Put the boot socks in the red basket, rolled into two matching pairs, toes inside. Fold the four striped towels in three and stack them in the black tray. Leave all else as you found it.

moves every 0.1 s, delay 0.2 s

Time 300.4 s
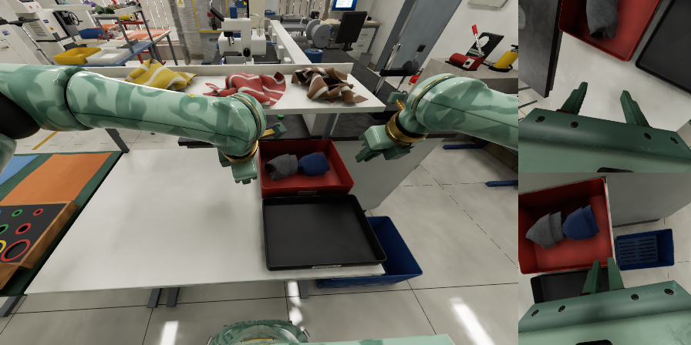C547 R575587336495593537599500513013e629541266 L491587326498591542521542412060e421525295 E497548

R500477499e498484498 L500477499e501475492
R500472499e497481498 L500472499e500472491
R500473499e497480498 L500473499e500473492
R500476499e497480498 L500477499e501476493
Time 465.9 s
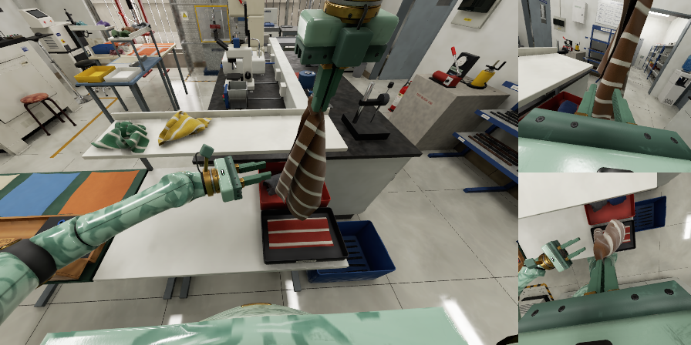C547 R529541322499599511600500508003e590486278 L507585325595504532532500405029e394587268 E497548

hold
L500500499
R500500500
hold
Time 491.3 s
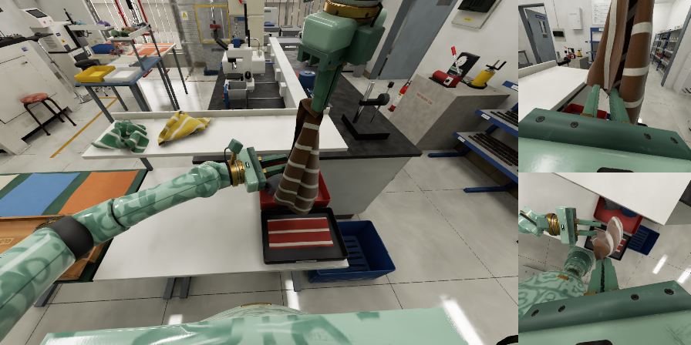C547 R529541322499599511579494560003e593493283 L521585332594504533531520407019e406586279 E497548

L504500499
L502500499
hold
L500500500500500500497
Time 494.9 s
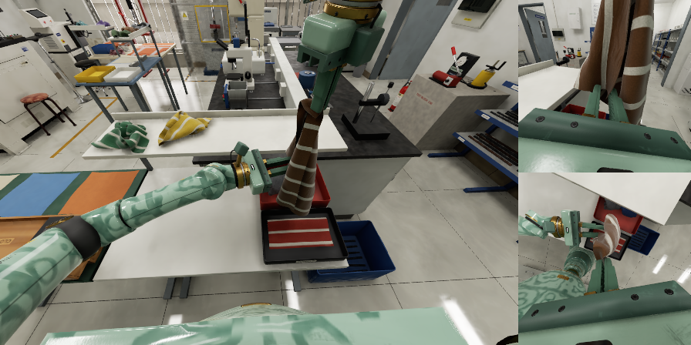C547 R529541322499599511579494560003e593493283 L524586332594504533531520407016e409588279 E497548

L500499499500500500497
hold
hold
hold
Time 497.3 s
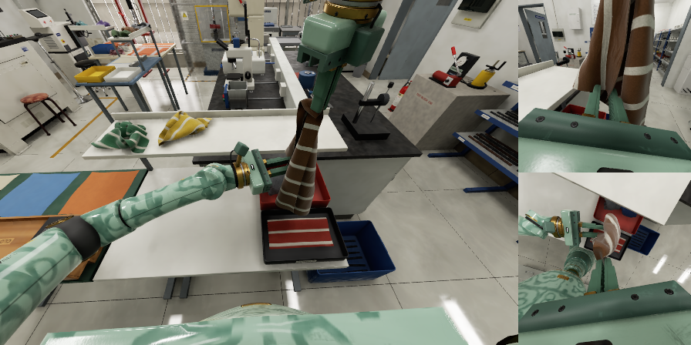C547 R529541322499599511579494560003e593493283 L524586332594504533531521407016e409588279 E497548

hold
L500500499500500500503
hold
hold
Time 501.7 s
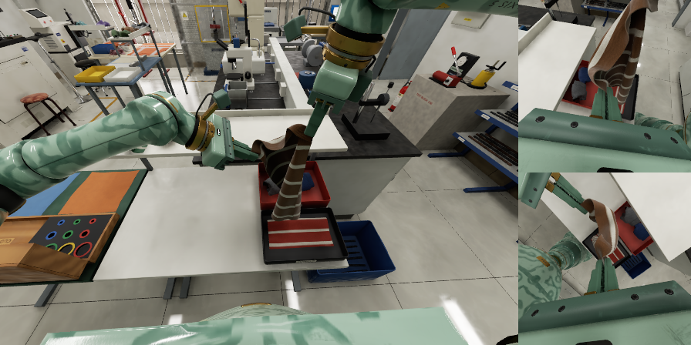C547 R526554319487598512537494593002e601508289 L497574325572565523515518403002e392552285 E497548

R495510495500489502500 L479486489496501514500
R495510495501489502500 L480486488495501513500
R495510495501489502500 L480486487495501513500
R494510495501489501500 L479485487496501513500
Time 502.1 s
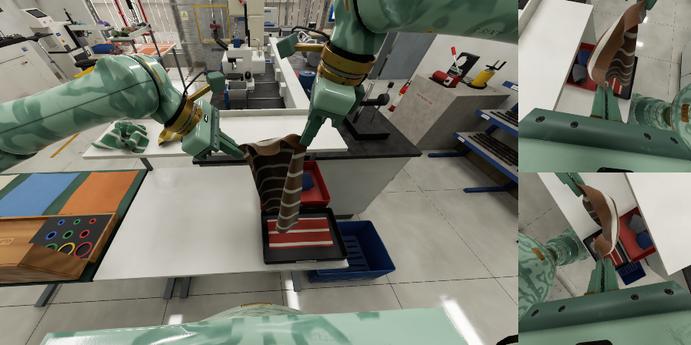C547 R525558318484598510523493597002e602512291 L489569322559578519511516402002e391542285 E497548

R494509495501489501500 L479486487496501513500
R494509495501490501500 L480486487496501513500
R495509495501491501500 L482487488496501512500
R497506496500493501500 L486490491497501509500
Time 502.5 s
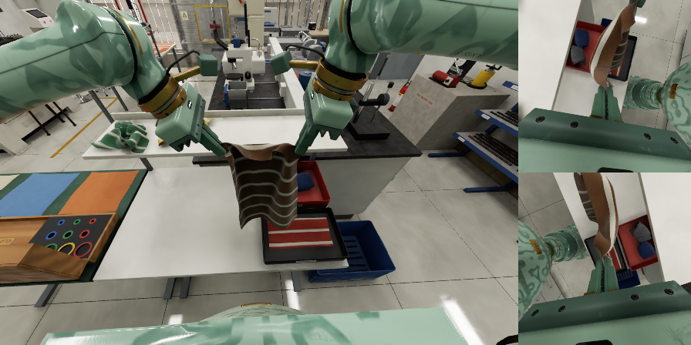C547 R522562316481598509508492599002e602516292 L480563316544589514508512401002e390531284 E497548

R498504497500495501500 L491494495498501505500
L496497498
L499499499
hold
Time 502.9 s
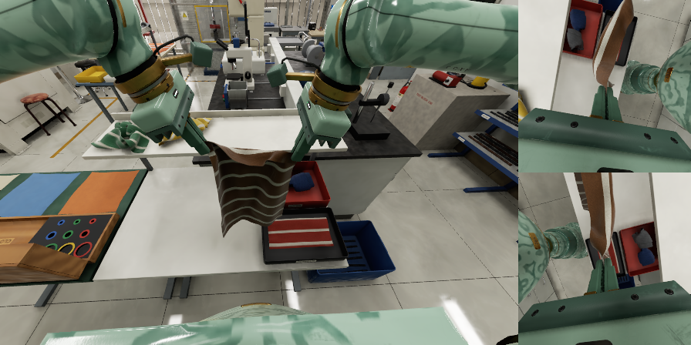C547 R520565314479597508497492600002e602519294 L474559313532594510506509401002e390524283 E497548

hold
hold
hold
hold
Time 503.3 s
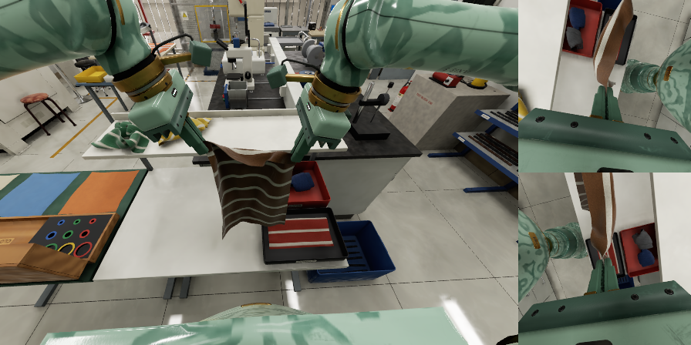C547 R520565314478597508497492600002e602519294 L474559312532594510505508400002e390524282 E497548

L501499499500500501500
hold
hold
hold
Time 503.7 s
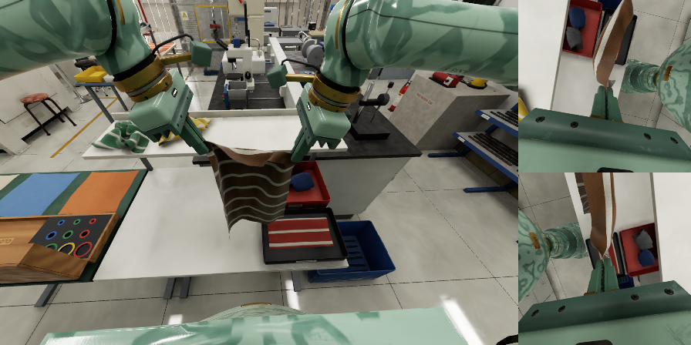C547 R520565314478597508497492600002e602519294 L474559312531595510506508400002e391523283 E497548

hold
hold
hold
hold
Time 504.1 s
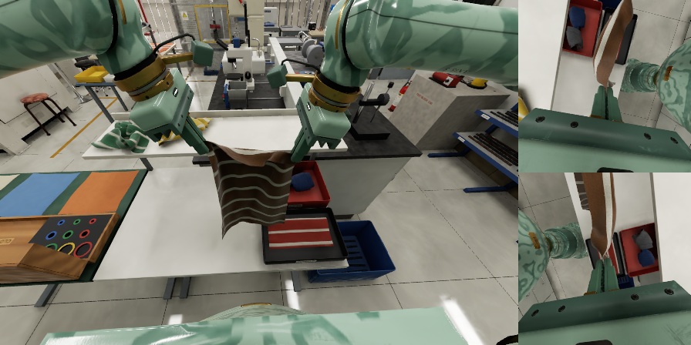C547 R520565314478597508497492600002e602519294 L474559312531595510506508401002e391523283 E497548

hold
hold
hold
hold
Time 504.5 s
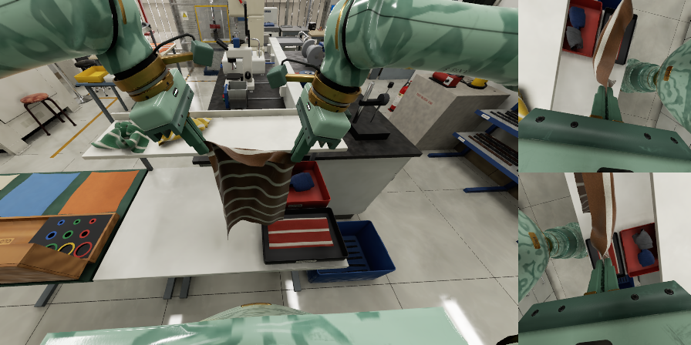C547 R520565314478597508497492600002e602519294 L474559312531595510506508401002e391523283 E497548

hold
hold
hold
hold
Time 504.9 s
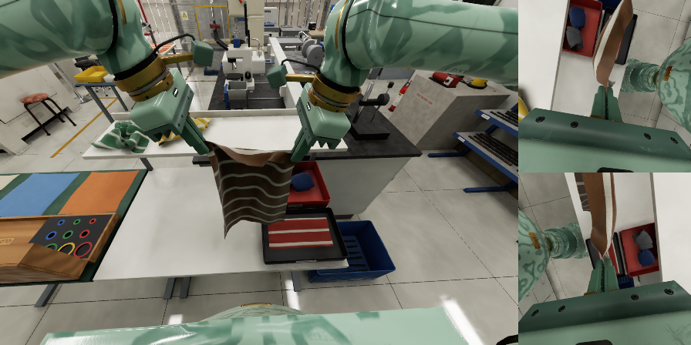C547 R520565314478597508497492600002e602519294 L474559312531595510506508401002e391523283 E497548

hold
hold
hold
hold
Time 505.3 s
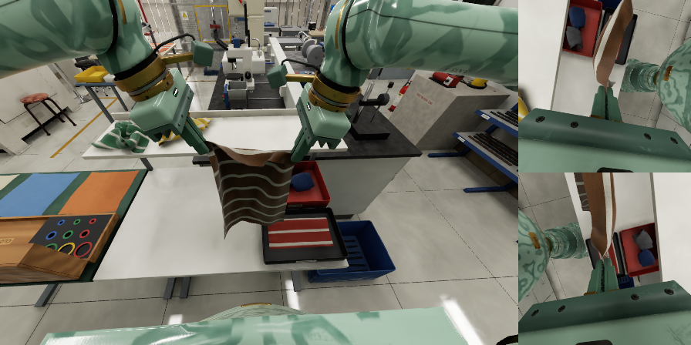C547 R520565314478597508497492600002e602519294 L474559312531595510506508401002e391523283 E497548

hold
hold
hold
hold
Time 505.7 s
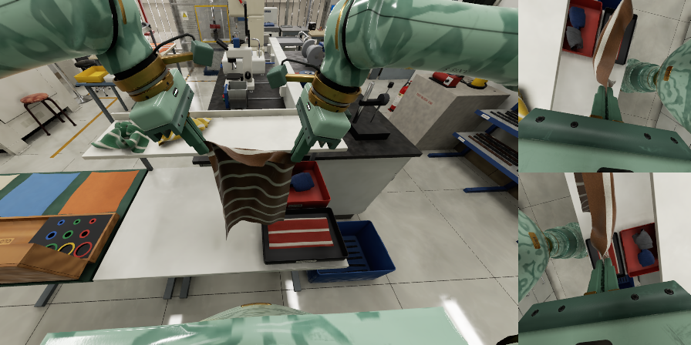C547 R520565314478597508497492600002e602519294 L474559312531595510506508401002e391523283 E497548

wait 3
R502499500 L498500500
R503499500 L496500500
R504500500 L496500499
R504500499 L496499499
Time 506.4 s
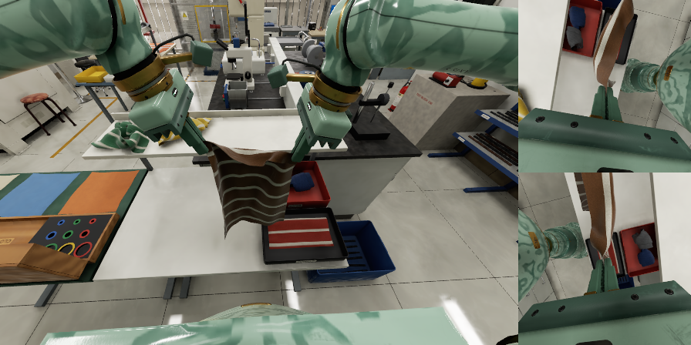C547 R521565314478597507497492600002e602519293 L473559313531595510505508400002e391523283 E497548

R505500499 L496499499
R505499500 L496499499
L497500499
hold
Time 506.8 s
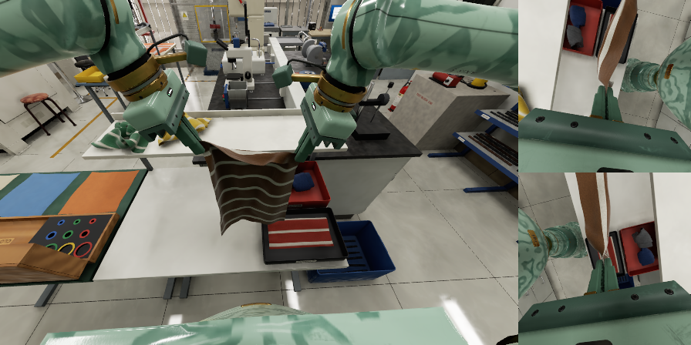C547 R523565314478597508497492600002e604520293 L472558312531595510506508401002e389523282 E497548

hold
hold
hold
hold
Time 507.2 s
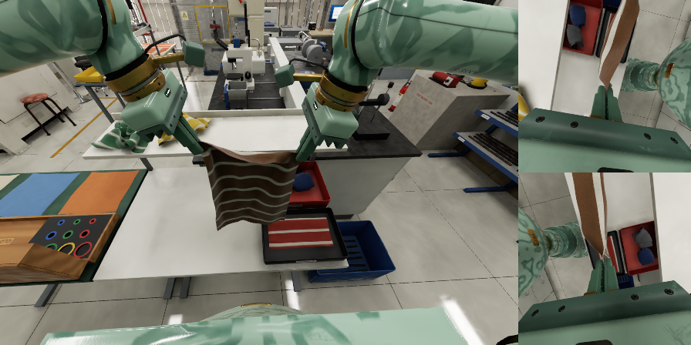C547 R523565314478597507497492600002e604520292 L471559312531595510506508401002e389524281 E497548

R501500499 L499499499
R502500499
L498500500
R502499500 L498500500
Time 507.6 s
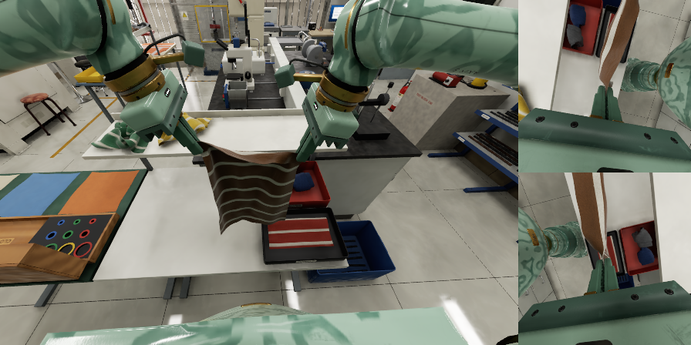C547 R523565314478597508497492600002e604520292 L471559312531595510506508401002e389524281 E497548

hold
hold
hold
hold
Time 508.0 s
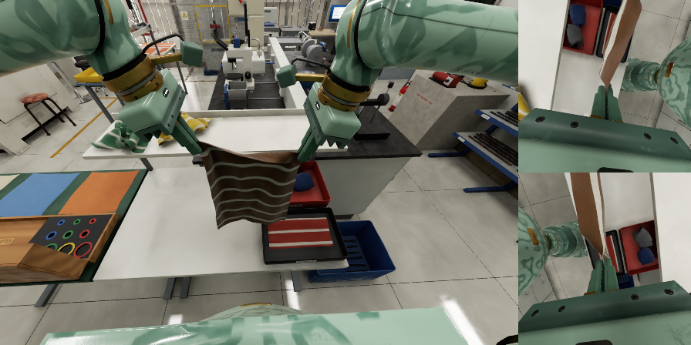C547 R524565314478597507497492600002e605520292 L470559312531595510506508400002e388524281 E497548

hold
R501500499 L499499499
R502500499 L498499499
hold
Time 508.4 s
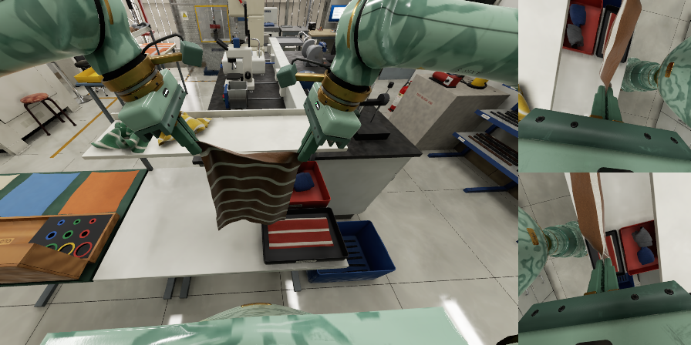C547 R524565314478597507497492600002e605520292 L470559312531595510506508400002e388524280 E497548

hold
hold
hold
hold
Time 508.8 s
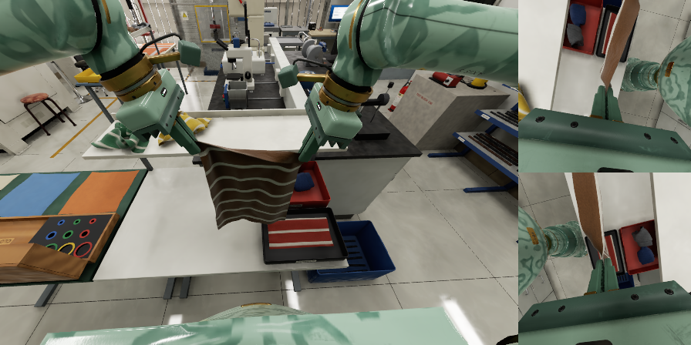C547 R524565314478597507497492600002e605520292 L470558312531595510506508401002e388524280 E497548

hold
hold
hold
hold
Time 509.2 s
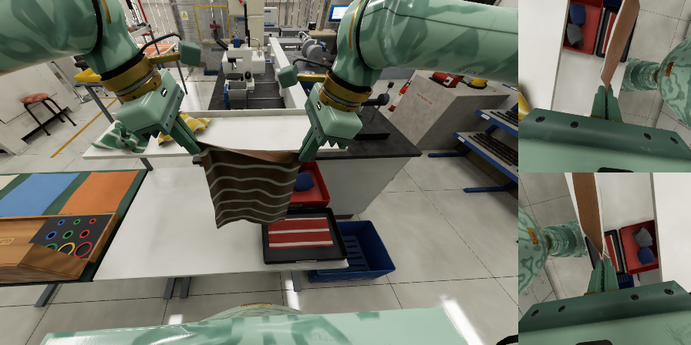C547 R524565314478597507497492600002e605520292 L470558312531595510506508401002e388524280 E497548

hold
hold
hold
hold
hold
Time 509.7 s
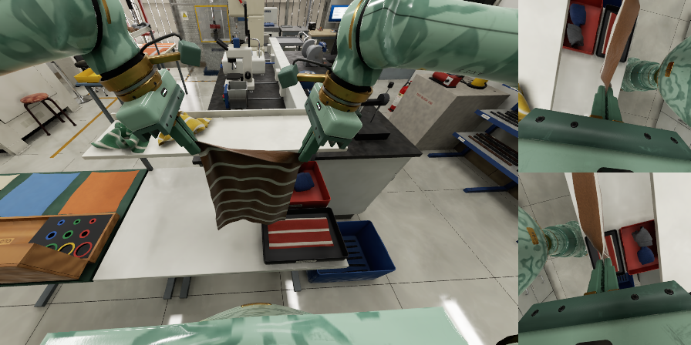C547 R524565314478597507497492600002e605520292 L470558312531595510506508401002e388524280 E497548

hold
R498501497 L497501497499500500500
R495503494499500499500 L494503493498500501500
R490506488497499498500 L490506488497500502500
R487507484496499498500 L486507484496501504500
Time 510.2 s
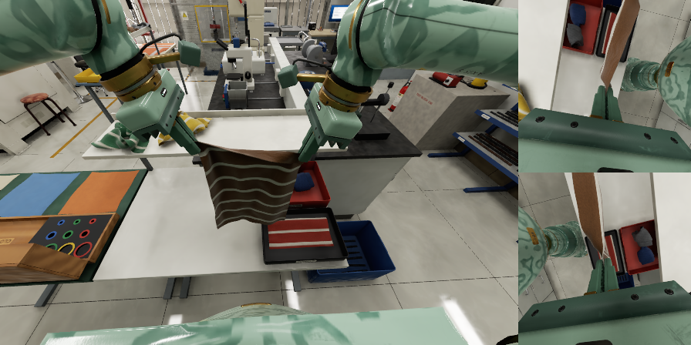C547 R524565314478597508497492600002e605520292 L469559312531595509506508400002e387524280 E497548

R485509481496500498500 L484508481495501504500
R484510480496500497500 L483509480495501504500
R483510479495499497500 L483510479495500505500
R483509479495499498500 L482510479495501505500
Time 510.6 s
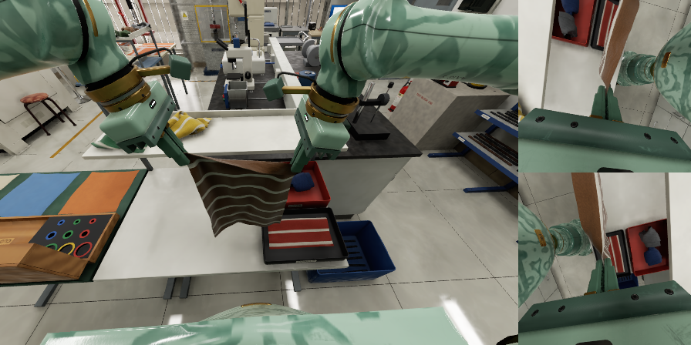C547 R519569308481598503496496600002e600519295 L464562306527596504505503400002e384524277 E497548

R484510480495500498500 L482509481495501504500
R484510481495500498500 L483509481495501504500
R484511482495499499500 L484510482495500503500
R484511482496499500500 L484511482495500501500
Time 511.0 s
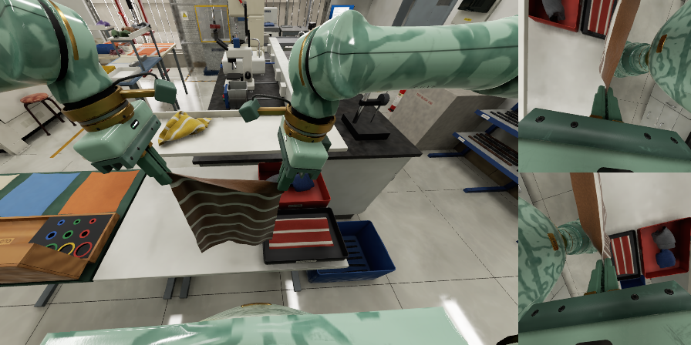C547 R512573300485599496496503600002e592518299 L457566298521598497504497400002e379525272 E497548

R484511482496499500500 L484512483495501500500
R484511483495500500500 L484511483495501500500
R485511484495500500500 L484511483495500500500
R485511484495500500500 L484511483496500500500
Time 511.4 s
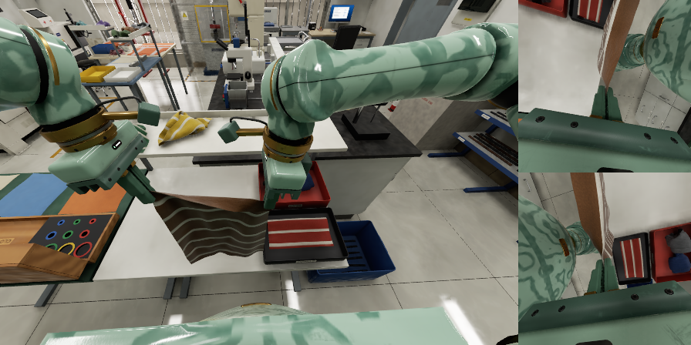C547 R505578292486599490495510599002e584519302 L450571290518598491503490401002e374528265 E497548

R485511483496499500500 L484511483496501500500
R485511483496499500500 L484511483495501500500
R486511484495500500500 L485512484495501500500
R487511486495500500500 L486512486495500500500
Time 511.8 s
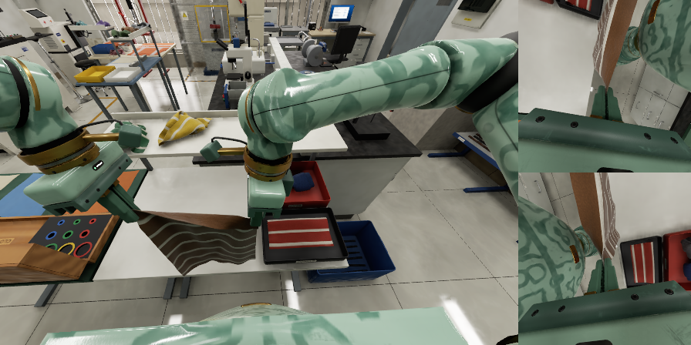C547 R498583286487598483494517598002e576522305 L443576283519597485503484401002e369532257 E497548

R489512490 L489513489
R492513493 L492513493
R495514495 L494513495
R497513496 L496512497
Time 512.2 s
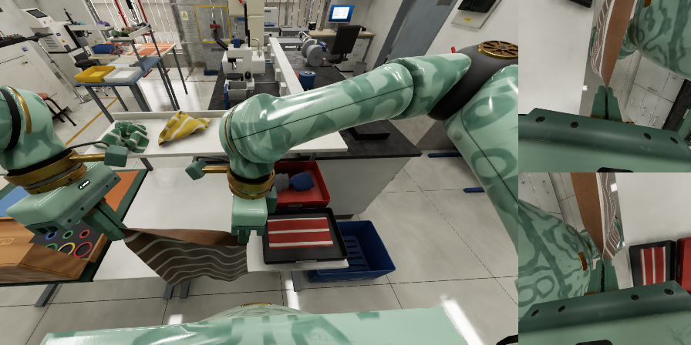C547 R493588280487597477494522597002e570526307 L437581278519596479502478403002e366536250 E497548

R498509498 L497510498
R498506499 L498506499
hold
hold
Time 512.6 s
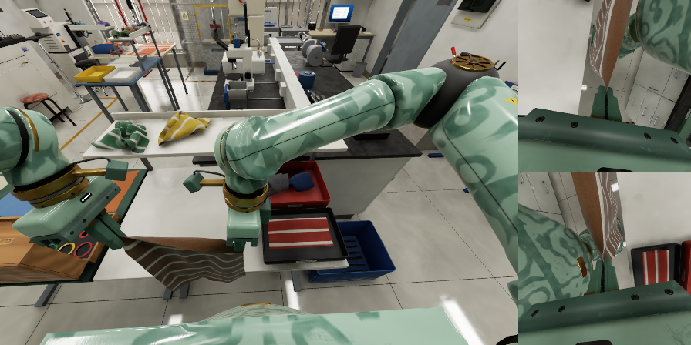C547 R491593279487597477494522597002e567530308 L435586276519596478502478403002e365538247 E497548

hold
hold
hold
L500500499
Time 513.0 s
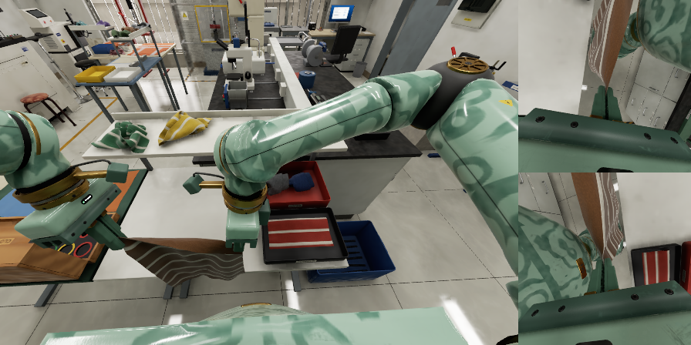C547 R490594278487597477494522597002e567530308 L434587276519596479502478403002e365538246 E497548

hold
hold
hold
hold
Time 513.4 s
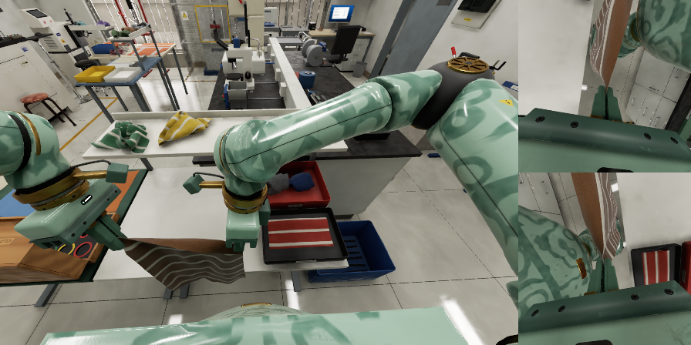C547 R490594278487597477494522597002e567530308 L434587276519596479502478403002e365538246 E497548

hold
hold
hold
hold
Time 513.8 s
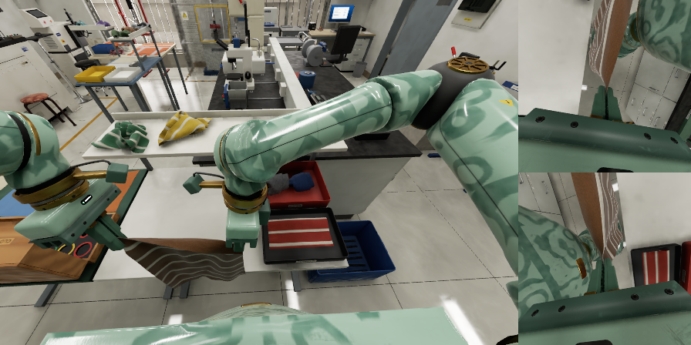C547 R490594278487597477494522597002e567530308 L434587276519596479502478403002e365538246 E497548

hold
hold
hold
L500500500
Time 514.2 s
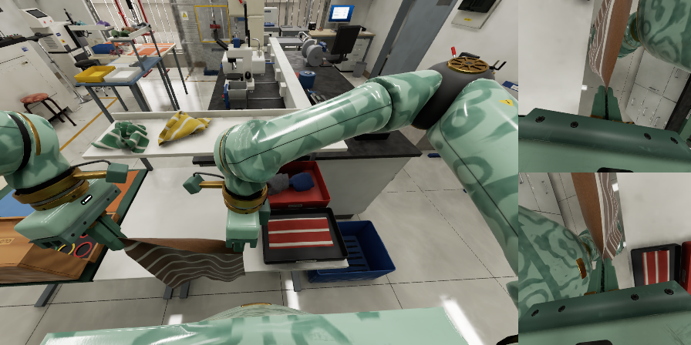C547 R490594278487597477494522597002e567530308 L434587276519596479502478403002e365538246 E497548

R500503500 L500503500
R500507500 L501507500
R500513501501500500500 L500513501501500500500
R500518501 L500518501502500500500
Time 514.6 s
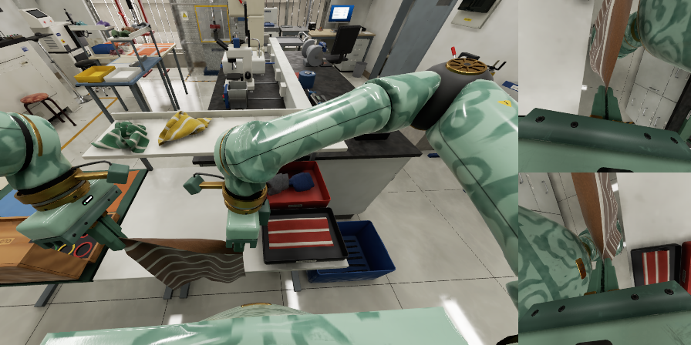C547 R490595279487597477494522597002e567530308 L434588276519596479503478403002e365538246 E497548

R500520502502501500500 L500520502502500500500
R500520505502501500500 L500520505502500500500
R500516511504500501500 L499516511503500500500
R500512518505500501500 L499512518505500501500
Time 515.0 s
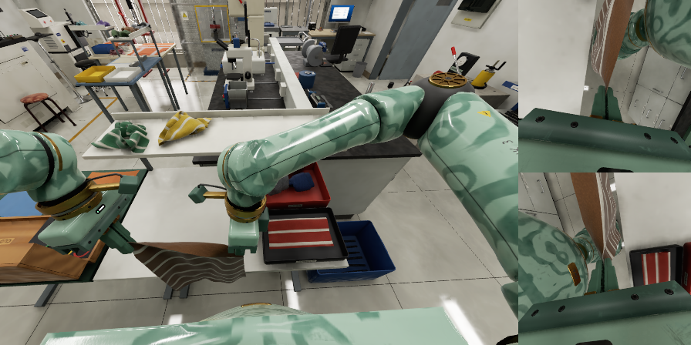C547 R490603279487597480495520598002e566535308 L435596277519596481502480402002e365541246 E497548

R499506524506500501500 L499507525507499501500
R499503528507501500500e502503500 L499503530508499500500
R498502530508501500500 L499501532508499500500
R498502530508501501500 L499502532507500500500
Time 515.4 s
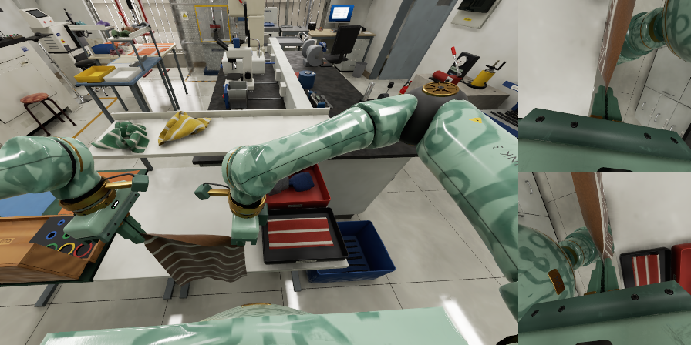C547 R490607288486598487495513599002e567538309 L434600286518598488503487401002e366543249 E497548

R498504529507500501500 L499504531507499500500
R499506528507500500500 L499507529507499501500
R499510526507500500500 L498511527507499501500
R498514525506501501500 L498514526506500500500
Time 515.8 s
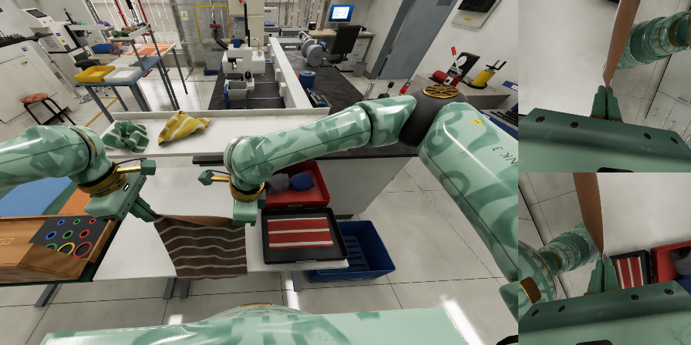C547 R490609302486599498495501600002e567539308 L434602301518598499504498400002e368544255 E497548

R498517524505501501500 L499517525505500500500e505506510
R499518523505500500500 L499519524505500500500e505505510
R499518523505500500500 L499519524506499500500
R499518523505501501500 L499519524506499500500
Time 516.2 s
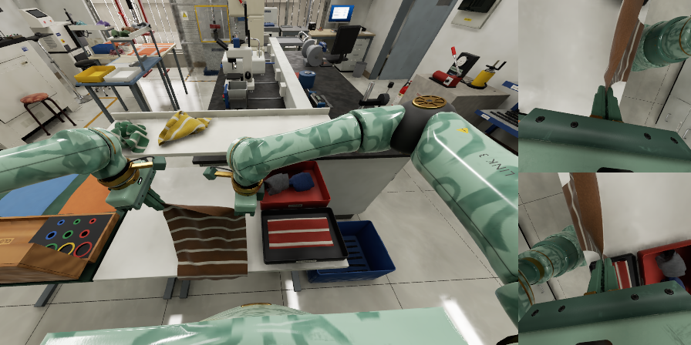C547 R489616312486599506496494600002e567544308 L433609312518598506504506400002e370547260 E497548

R498518522505501501500 L499518523505500501500
R499519522506500500500 L499520522505500501500
R499520521506500500500 L499521521506499500500
R499521519506500501500 L499522520506499500500
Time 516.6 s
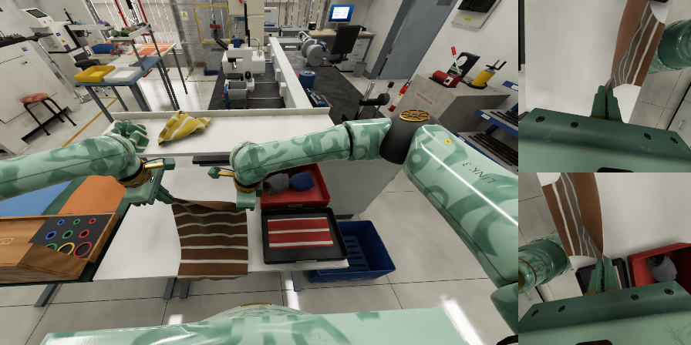C547 R489623321486598511497488599002e566549308 L433616321517598512505512401002e372550263 E497548

R499522518505501501500 L499523519505499500500
R499523518505501501500 L499524519505500501500
R499522519506500500500 L499523519506500501500
R499522518506500500500 L499523519506499500500
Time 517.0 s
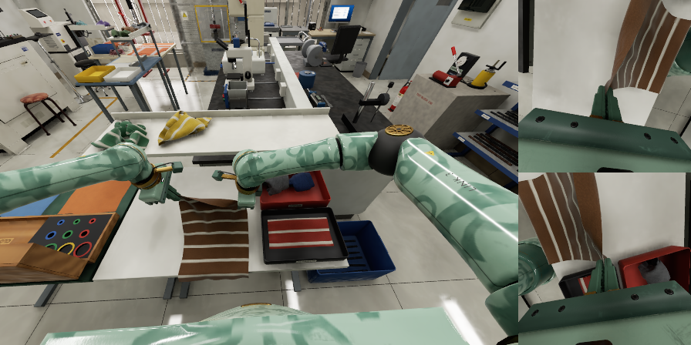C547 R488633330485597519497480598002e563557307 L432627331517596520506520402002e376556267 E497548

R499522518506501501500 L499523518506499500500
R499522518505501501500 L499523518505500500500
R499522517505500500500 L499523518505500501500
R499522516505500500500 L499523518505499501500
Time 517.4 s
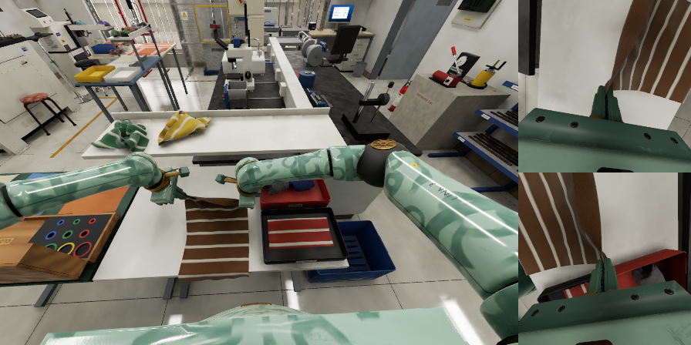C547 R488642337485595526498473596002e561562306 L432636338516595527506526404002e379561269 E497548

R499521515505501501500 L499522516505499500500
R499520514505501501500 L499522516505499500500
R499520513505500500500 L499522516505500501500
R499520513505500500500 L500523515505500501500
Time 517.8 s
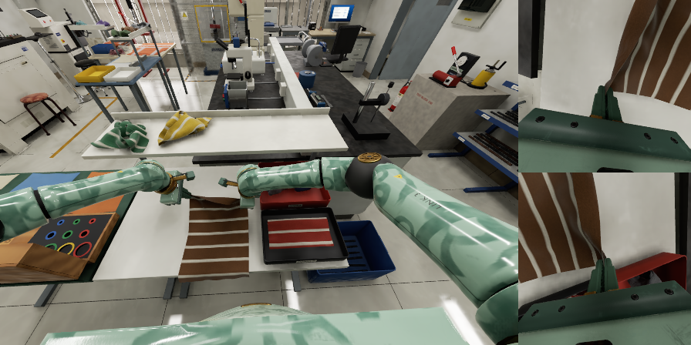C547 R488652344485593532498467594002e557569304 L431646346516593533507532406002e384567272 E497548

R499519513505500501500 L500522515505499500500
R500518513505501501500 L499521514505499500500
R500516512504501500500 L499520513504500500500
R499515510503501500500 L499520512503500501500
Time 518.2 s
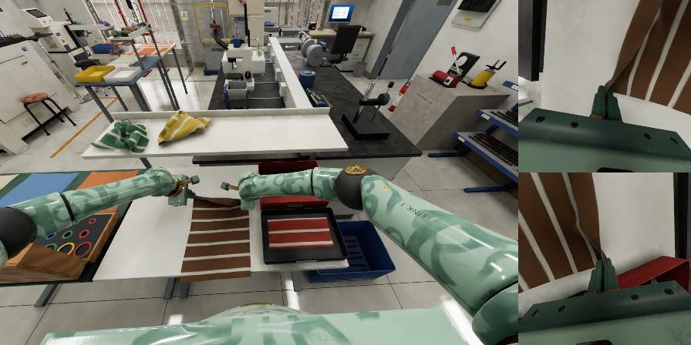C547 R487660350485591538498461592002e553575301 L431656353515591539508539408002e389573275 E497548

R499513509503500500500 L500519511503500501500
R500512509503500500500 L500517511503499500500
R500509507503500500500 L500512508503499500500
R500505505502500500512 L499508505502500500512
